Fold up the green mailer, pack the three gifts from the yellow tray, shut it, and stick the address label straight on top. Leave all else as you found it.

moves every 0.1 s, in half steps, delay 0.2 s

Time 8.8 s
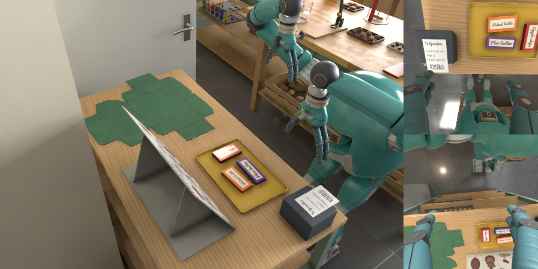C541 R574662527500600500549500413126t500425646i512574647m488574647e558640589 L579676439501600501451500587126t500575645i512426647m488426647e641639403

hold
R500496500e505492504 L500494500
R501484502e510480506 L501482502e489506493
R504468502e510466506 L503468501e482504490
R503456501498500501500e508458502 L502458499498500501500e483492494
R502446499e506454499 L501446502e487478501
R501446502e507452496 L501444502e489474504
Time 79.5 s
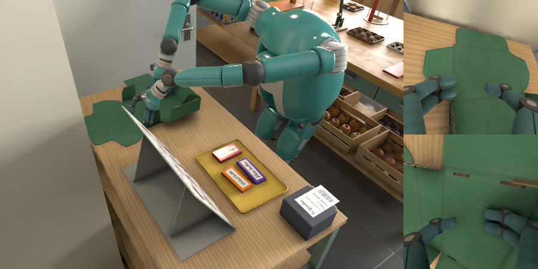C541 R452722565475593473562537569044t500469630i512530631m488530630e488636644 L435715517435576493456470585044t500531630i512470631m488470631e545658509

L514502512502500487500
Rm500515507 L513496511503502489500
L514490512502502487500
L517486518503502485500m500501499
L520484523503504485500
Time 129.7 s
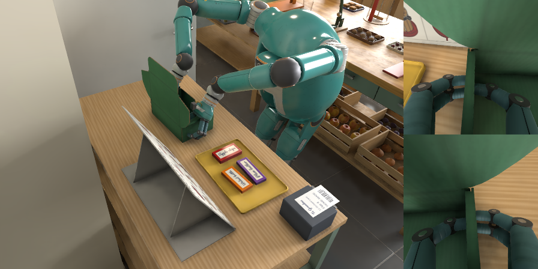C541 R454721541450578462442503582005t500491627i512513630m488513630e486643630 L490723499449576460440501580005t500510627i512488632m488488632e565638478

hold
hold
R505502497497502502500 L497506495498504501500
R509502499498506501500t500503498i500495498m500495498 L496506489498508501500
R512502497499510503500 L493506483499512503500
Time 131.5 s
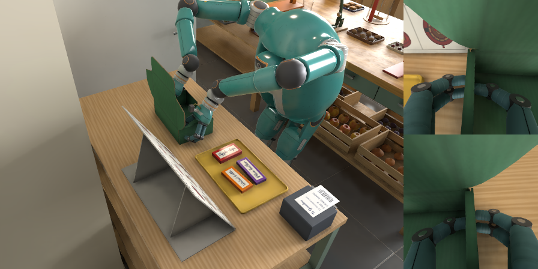C541 R458721542445576467452503587007t500489629i512514631m488514631e486644628 L488723495444576467450502587007t500511627i512487633m488487632e569638475

R508476505505502492500t500484502i500513500m500514500e504470500 L504478500505500492500t500515502i500486499m500486499
R513454511511502484500i500511500m500510500 L510452501511502484500i500488499m500488499
R517432518518500475500t500490502i500507500 L518428503515502475500i500492499
R521422527523500468500m500502500 L527418503518502468500
R518422543522500466500 L539422491521502465500m500499500
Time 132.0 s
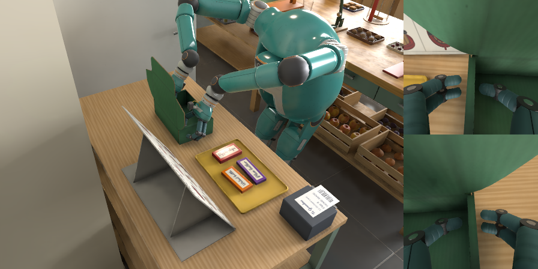C541 R459715543449580470452503588033t500475630i512525631m488526630e487639629 L489717495448580470451501587032t500524629i512475631m488475631e571633474

R514432559519500466500t500500499 L553432476519500466500t500501500
R508442572517500467500 L564442467518500468500e549470481
R502448575517500469500 L567450463518500471500
R502458566514500476500 L557460467514500476500
R500468551510500482500 L542468473509500481500
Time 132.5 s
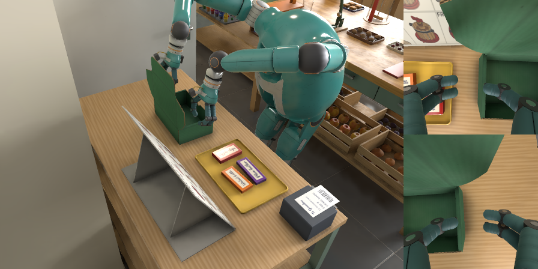C541 R464696556475596485452501588039t500471630i512528631m488528630e490627637 L501697492474595486452500588040t500529629i512472631m488472631e582621471

R498486529507500489500 L522484487506500487500
L507496496
R500502500
hold
hold
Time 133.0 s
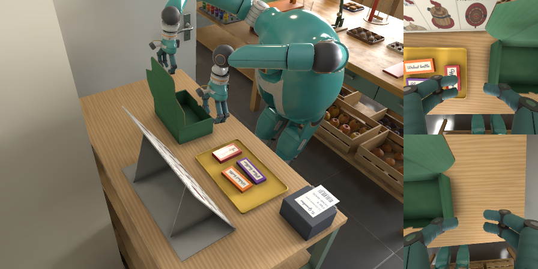C541 R464689568489599493452501588039t500471629i512528631m488528630e491625643 L511690486488599494452499588040t500529629i512472631m488472631e589620468

hold
L502502499
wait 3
Lt500502503i500499502m500498502
Lt500510510i500489510m500489510
Lt500523516i500472516m500472516
Lt500538514i500465514m500465514
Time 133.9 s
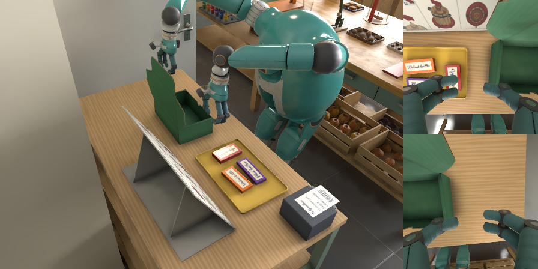C541 R464689567489599493452501588039t500471629i512528631m488528630e491625643 L511690486488599494452500588040t500529629i512472631m488472631e589620468

Lt500536507i500469507m500469507
hold
Lt500511499i500489499m500489499
Lt500504499
hold
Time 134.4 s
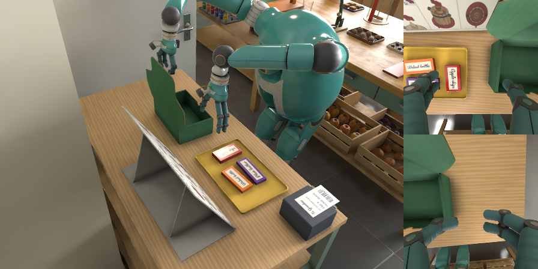C541 R464689567489599493452501588039t500471629i512528631m488528630e491625643 L511690486488599494452500588122t500571646i512432647m488432647e589620468

hold
Rt500498502i500502502m500502502
Rt500490509i500511510m500512510
Rt500477516i500528516m500528516
Rt500462515i500535515m500535515
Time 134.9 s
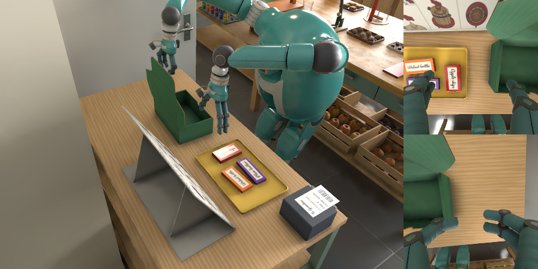C541 R464689567489599493452501588040t500471630i512528631m488528631e491625643 L511690486488599494452500588126t500575645i512426646m488426646e589620468

Rt500464508i500531508m500531508
hold
Rt500489499i500511499m500511499
Rt500496499
hold
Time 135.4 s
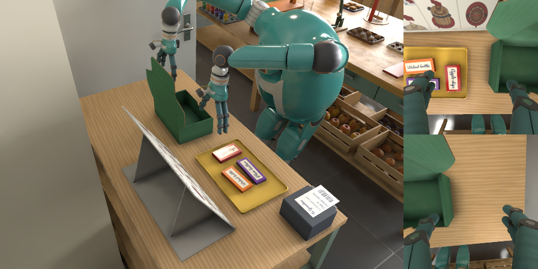C541 R464689567489599493452501588122t500429647i512568648m488568648e491625643 L511690486488599494452500588126t500575645i512426646m488426646e589620468

Rt500509500i500492500m500492500 L508504493t500491500i500509500m500509500
Rt500512500i500488500m500488500 L522512482502496496500t500487500i500513500m500513500
L537522472506494490500t500488500i500512500m500512500
Rt500508499i500491499m500490499 L549532464506494487500t500491500i500511500m500511500
Rt500507499i500490499m500490499 L551540461507492489500t500493500i500512500m500512500
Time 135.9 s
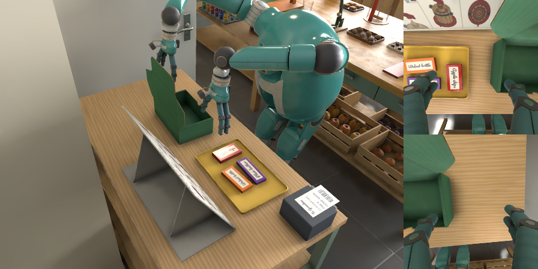C541 R464689568489599493452501588117t500433646i512566648m488566648e491625643 L513692485489599494451500587117t500568646i512434647m488434647e590620467

Ri500490500m500489500 L546548464507492489500t500494500i500512500m500512500
Rt500506500i500489500m500488500 L532552476505496492500t500494500i500512500m500511500
Rt500507500i500488500m500488500 L515552489502498496500t500494500i500512500m500512500e501514495
Rt500508500i500489500m500488500 L505538497t500493500i500510500m500510500
Rt500508500i500488500m500488500 L500516500t500492500i500505500m500505500
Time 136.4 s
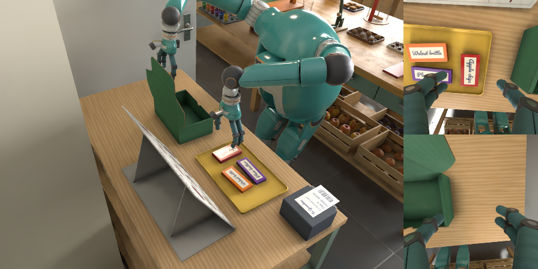C541 R464689567489599493452501588091t500443645i512552647m488551647e491625643 L525703476499600500446499584088t500556646i512451647m488451647e597626462

Rt500508500i500488500m500488500 L500508500t500491500i500503500m500504500
Rt500508500i500488500m500488500 Lt500491500i500502500
Rt500509500i500488500m500488500 Lt500499500i500504500m500504500
Rt500509500i500488500m500489500 Lt500488499i500512499m500512499
Rt500512500i500495500m500495500 Lt500498500i500502500m500502500
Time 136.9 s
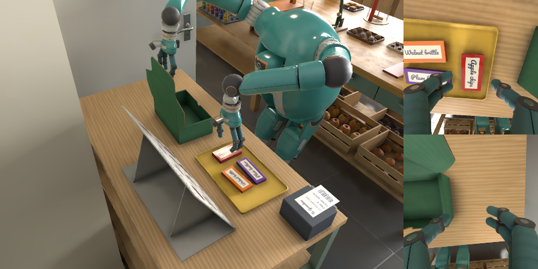C541 R464689567489599493452501588063t500455646i512535647m488534647e491625643 L526708475500600500445500584068t500545646i512460647m488460647e596627462

Rt500512500i500495500m500496500 L499498503t500487498i500507499m500507499
Rt500512500 Lt500502500i500494500m500494500
Rt500503499i500496499m500496499 L500498500
Rt500511497i500489497m500489497
Rt500502500i500498500m500499500
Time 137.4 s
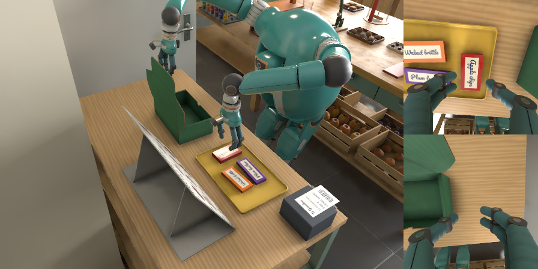C541 R464689567489599493452501588037t500470646i512524647m488524647e491625643 L526708476500600500446500584051t500535645i512467646m488467646e596627462

Rt500511498i500494499m500494499 L500502500
Rt500499501i500503501m500504501 L501514502
Rt500499501i500504501m500504501 L504528502
L505538501
L505540501
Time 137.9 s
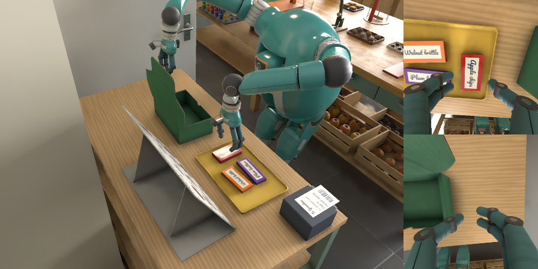C541 R464689568489599493452501588021t500480644i512518646m488518646e491625643 L526709476500600500446500584062t500540645i512461646m488461646e596627462

L501536502
L501530502
L502524496
L507520491
L505518492
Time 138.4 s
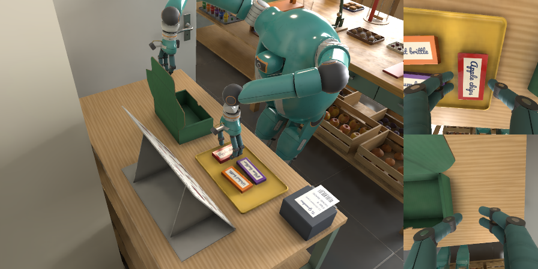C541 R464689567489599493452501588029t500476645i512522647m488522647e491625643 L527718476500600500445500584062t500540645i512461646m488461646e595631461

L502514496
hold
L500504500
hold
Lm500499501
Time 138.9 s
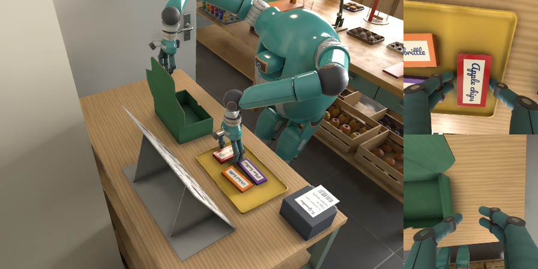C541 R464689568489599493452501588029t500476645i512522647m488522647e491625643 L528722475500600500445500584062t500540645i512461646m488461646e595633460

Lt500496500i500504500m500504500
Lt500495500i500505500m500505500
hold
Lt500495500i500505500m500505500
Lt500495500i500505500m500505500
Lt500495500
Lt500501500i500499500m500504500
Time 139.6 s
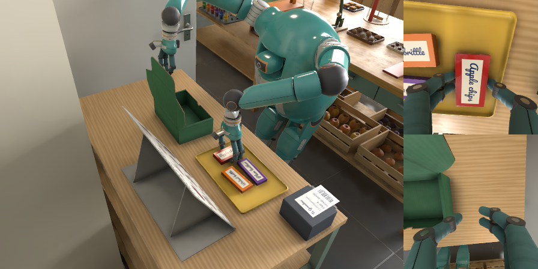C541 R464689568489599493452501588029t500476645i512522647m488522647e491625643 L528722475500600500445500584054t500537645i512466646m488465646e595633460

Lt500499500i500500501m500500501
Lt500495499i500503500m500502500
Lt500491499i500506500m500504500
Lt500490498i500507499m500506499
hold
Lt500491498i500509498m500507499
hold
Li500508499
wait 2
L500482500
L500456500500498500500
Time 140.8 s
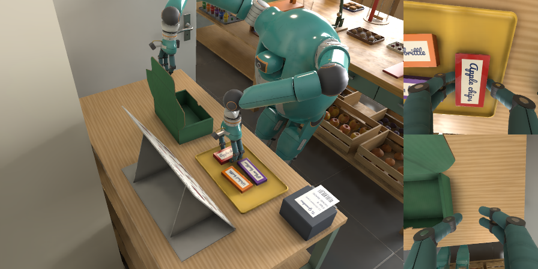C541 R464689568489599493452501588029t500476645i512522647m488522647e491625643 L528722475500600500445500584050t500534645i512467646m488467646e595633460

L498430501500496500500e515466505
L499418503500490500500e514460508
L497426506500472500500
L493442511500454500500
L488460512500444500500
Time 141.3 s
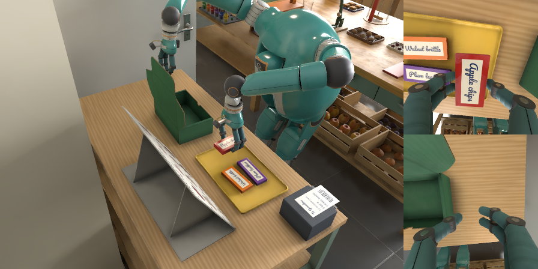C541 R464689568489599493452501588029t500476645i512522647m488522647e491625643 L527707475500600500440500580050t500534645i512467647m488467646e597627461

L488478512500442500500
L490488511500444500500
L488492512501444502500e488484512
L488494512501442502500
L489494513500442500500
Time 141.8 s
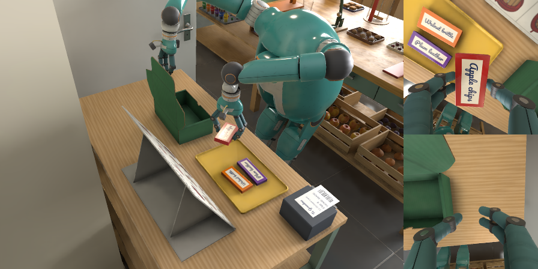C541 R464689567489599493452501588029t500476645i512522647m488522647e491625643 L525699478500600500408500540050t500534645i512467647m488467646e596622464

L489494513500442500500
L488492512500442500500
L486492515500442500500
L479494524501444502500
L464496542501448502500
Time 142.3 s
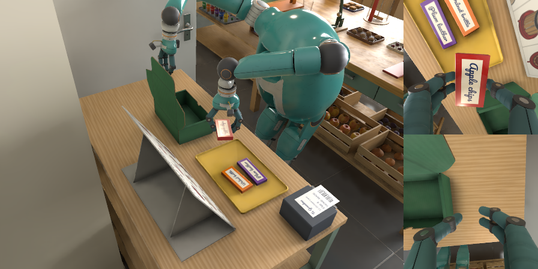C541 R464689567489599493452501588029t500476645i512522647m488522647e491625643 L521697482500600500401500486050t500534645i512467647m488467646e593619467

L448498558500456500500e442490539
L440500568500474500500e432494547
L438504571e433498551
L438504571e433508551
L439506573e435512555
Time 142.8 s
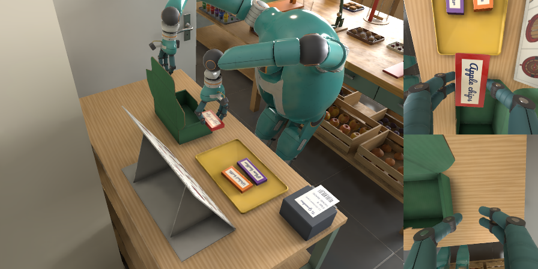C541 R464689568489599493452500588029t500476645i512522647m488522647e491625643 L509696495500600500413500451050t500534645i512467647m488467646e580617475

L437506574
L436504572
L438508571
L443512568
L456534551
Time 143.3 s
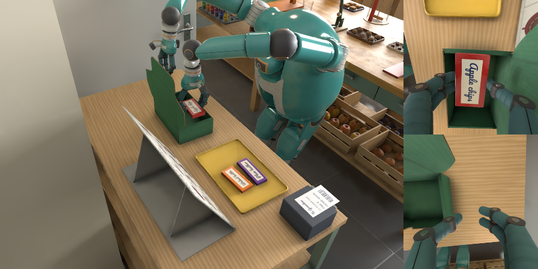C541 R464689568489599493452500588029t500476645i512522647m488522647e491625643 L492698515500600500412500452050t500534645i512467647m488467646e562621490

L472560531
L487576513
L497576502
L500568500
L500556500
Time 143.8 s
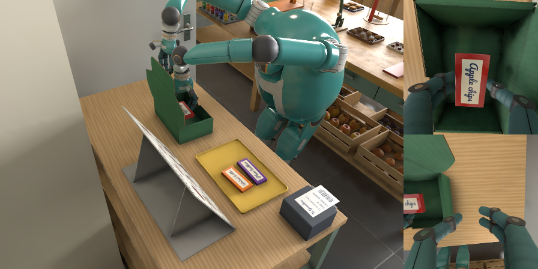C541 R464689567489599493452501588029t500476645i512522647m488522647e491625643 L483712525500600500412500452050t500534645i512467647m488467646e551631502

L500538500
L500524500
hold
L500502500500498500500
hold
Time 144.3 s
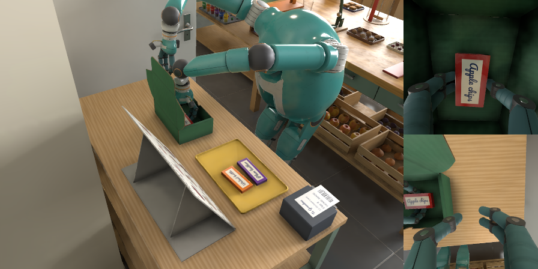C541 R464689567489599493452501588029t500476645i512522647m488522647e491625643 L483723525500600500412500452050t500534645i512467646m488467646e550638502

hold
L500500500t500496500i500504500m500504500
L500498500t500499500i500500501m500500501
Lt500501500i500498500m500498500
L500492500t500502500i500497500m500497500
L500454500t500504499i500496499m500496499
L500410500t500505500i500495500m500495500
